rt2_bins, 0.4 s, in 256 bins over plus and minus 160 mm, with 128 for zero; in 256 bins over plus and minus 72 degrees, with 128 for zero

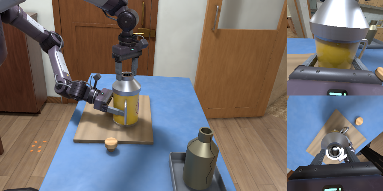R 573 -7 225, 0 0 -100, -81 -59 0, 68. L 574 -8 84, 92 -34 -21, -34 -94 0, 102. Base. Camera 450 -925 613, 18 87 -46, 98 -18 5

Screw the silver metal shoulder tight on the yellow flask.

0 128 128 128 129 127 209 96 128 128 128 128 128 128 42 128 128 128
